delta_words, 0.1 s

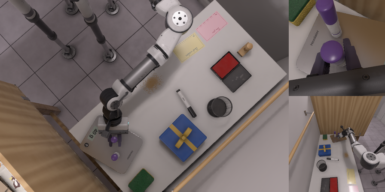R -113 1253 -74, 1 69 -72, -100 1 0, 24. Camera 1322, 0 100 9, 100 0 0

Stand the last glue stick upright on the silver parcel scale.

R down 2 close 4
